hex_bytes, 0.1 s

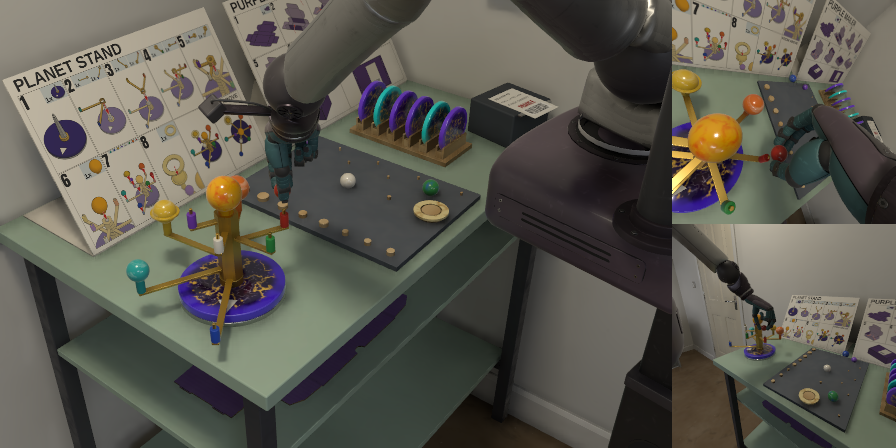R -75 600 987, 0 100 0, -13 0 99, 19, tips 15 28 125, 24 61 126, 6 61 125, -10 41 61, -21 40 55. Base. Camera 764, 0 56 83, 100 0 0

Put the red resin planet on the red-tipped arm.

7FF80583D800800800F58800800800800800800800800800800800800800800800800800800
